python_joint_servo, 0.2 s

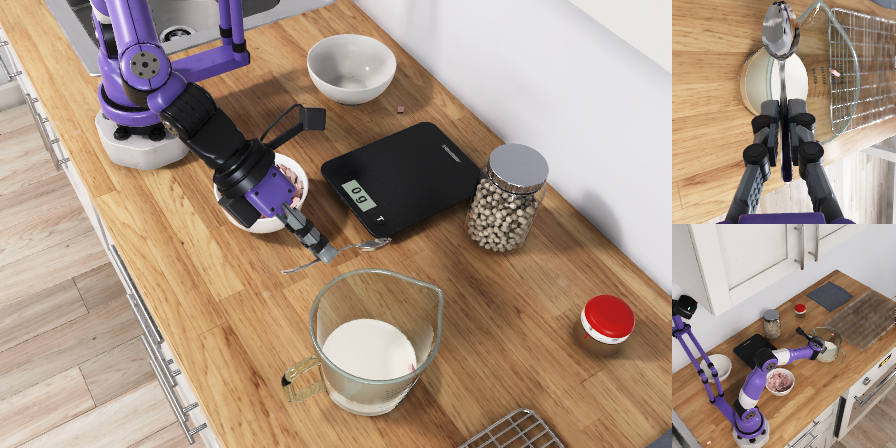R joints 12 20 100 -35 24 97, 435 51 169, 54 42 -73, 81 -2 59, 6. Camera 813 -199 770, -51 37 -78, 53 85 5
arm.servo_j([0.205, 0.347, 1.738, -0.614, 0.425, 1.685])
arm.gripper.move(0.006)

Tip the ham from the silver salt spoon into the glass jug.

arm.servo_j([0.279, 0.455, 1.690, -0.745, 0.524, 1.757])
arm.gripper.move(0.000)
